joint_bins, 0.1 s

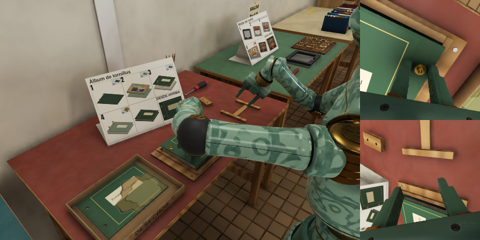R joints 41 21 -26 121 78 -140 -9, 523 -174 954, 51 8 -85, -84 -16 -52, 54. L joints 103 34 -114 89 117 -81 89, 531 198 874, 0 0 -100, -21 98 0, 26. Torso joints 299. Base. Camera 61 764 1554, 55 -61 -57, -75 -66 -3

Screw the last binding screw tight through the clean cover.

128 128 128 128 128 128 128 126 133 126 120 128 130 134 168 61 128 128 128 128
